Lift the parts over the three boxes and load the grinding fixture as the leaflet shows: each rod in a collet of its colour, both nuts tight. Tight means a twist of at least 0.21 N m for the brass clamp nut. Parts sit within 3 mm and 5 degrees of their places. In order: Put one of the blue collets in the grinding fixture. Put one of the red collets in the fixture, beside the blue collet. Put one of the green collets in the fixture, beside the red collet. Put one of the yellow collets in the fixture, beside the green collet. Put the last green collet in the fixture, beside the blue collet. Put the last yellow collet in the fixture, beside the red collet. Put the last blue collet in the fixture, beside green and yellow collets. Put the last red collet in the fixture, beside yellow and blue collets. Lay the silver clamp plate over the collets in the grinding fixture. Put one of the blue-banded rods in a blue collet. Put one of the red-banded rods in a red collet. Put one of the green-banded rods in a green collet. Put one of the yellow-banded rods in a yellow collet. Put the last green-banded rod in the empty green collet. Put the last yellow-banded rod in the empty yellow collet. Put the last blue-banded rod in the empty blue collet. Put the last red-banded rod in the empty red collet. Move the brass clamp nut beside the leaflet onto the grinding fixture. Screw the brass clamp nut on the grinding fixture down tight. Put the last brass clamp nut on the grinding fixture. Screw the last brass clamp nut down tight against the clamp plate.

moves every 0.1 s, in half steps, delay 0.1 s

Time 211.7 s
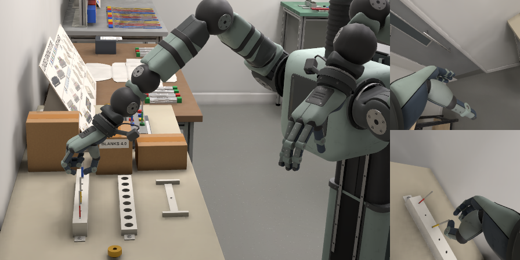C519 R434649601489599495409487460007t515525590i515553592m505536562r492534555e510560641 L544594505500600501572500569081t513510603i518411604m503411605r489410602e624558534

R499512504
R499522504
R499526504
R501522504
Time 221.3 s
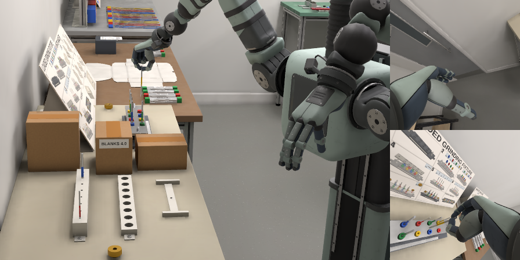C519 R458625750488599508419486557000t515530591i516544592m506536559r492535552e513541686 L544594505500600501572500569081t513510603i518411604m503411605r489410602e624558534

R504562501e468528520
R504538499e479518512
R504514499498500501500e489508505
Re498502501
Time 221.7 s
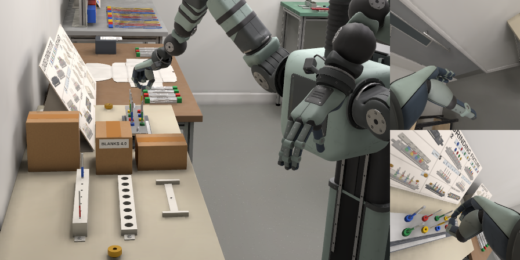C519 R458638751488599509419485557000t515530591i516544592m506536559r492535552e506547691 L543594505500600501572500569081t513510603i518411604m503411605r489410602e624558534

R502498499
hold
R499500498
R501502496
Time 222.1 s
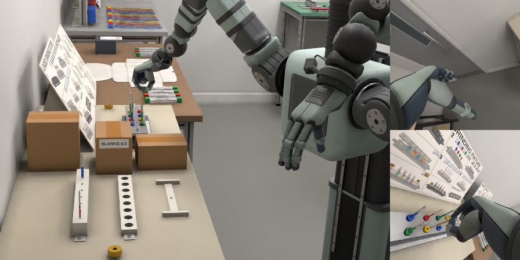C519 R459639751488599508419486557000t515530591i516544592m506536559r492535552e506547691 L544594505500600501572500569081t513510603i518411604m503411605r489410602e624558534

R501504496
R501506498
hold
hold
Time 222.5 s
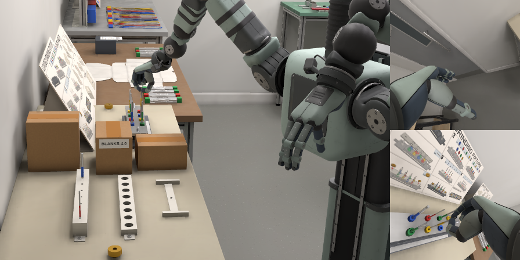C519 R458640750488599508419486557000t515530591i516544592m506536559r492535552e505547691 L543594505500600501572500569081t513510603i518411604m503411605r489410602e624558534

hold
R502500499
hold
hold
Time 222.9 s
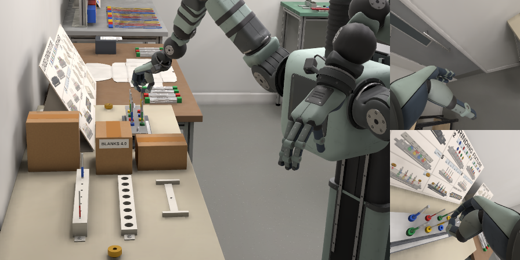C519 R458641750488599508419486557000t515530591i516544592m506536559r492535552e505548691 L544594505500600501572500569081t513510603i518411604m503411605r489410602e624558534

hold
hold
hold
R504498499
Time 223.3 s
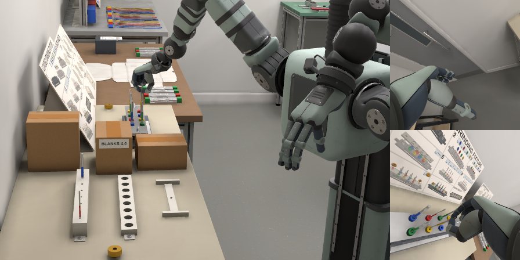C519 R458641750488599508419486557000t515530591i516544592m506536559r492535552e505548691 L543594505500600501572500569081t513510603i518411604m503411605r489410602e624558534

hold
hold
hold
R502504501
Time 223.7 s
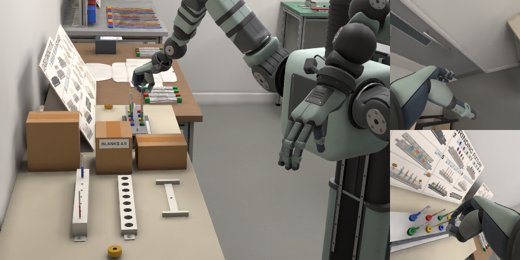C519 R459641749488599508419486557000t515530591i516544592m506536559r492535552e505547690 L544594505500600501572500569081t513510603i518411604m503411605r489410602e624558534

R501508504
R501508504
R502508501
hold
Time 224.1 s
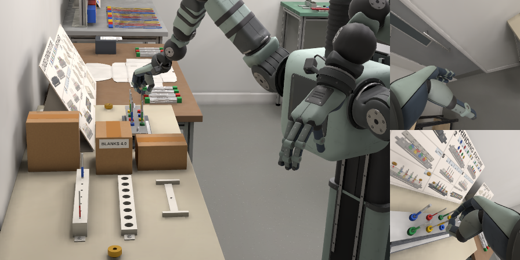C519 R458642750488599508419486557000t515530591i516544592m506536559r492535552e505548691 L543594505500600501572500569081t513510603i518411604m503411605r489410602e624558534

hold
hold
R502510501
R501522504
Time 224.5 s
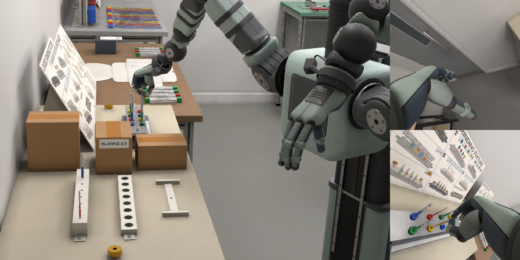C519 R458643750488599508419486557000t515530591i516544592m506536559r492535552e504549691 L544594505500600501572500569081t513510603i518411604m503411605r489410602e624558534

R501528504
R501524504
R501514502
hold
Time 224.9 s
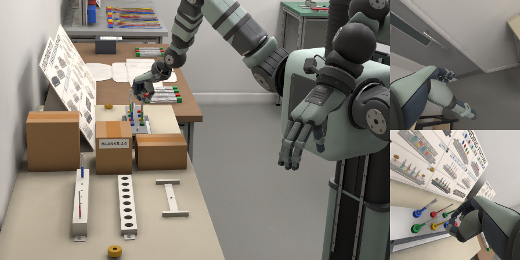C519 R458648750488599508419486557000t515530591i516544592m506536559r492535552e502551694 L543594505500600501572500569081t513510603i518411604m503411605r489410602e624558534

hold
hold
R502500501t499501500
Rt500501500i500499500
